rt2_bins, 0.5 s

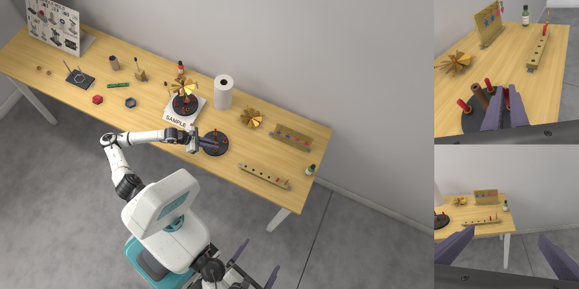R 197 -336 404, 85 9 -53, 5 -99 -9, 128. L 507 170 94, 59 -56 -58, -69 -72 -1, 11. Base. Camera -15 -285 1642, 31 27 -91, 68 -73 2

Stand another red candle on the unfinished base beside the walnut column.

0 128 128 128 128 128 128 0 127 127 110 128 128 128 243 128 128 128
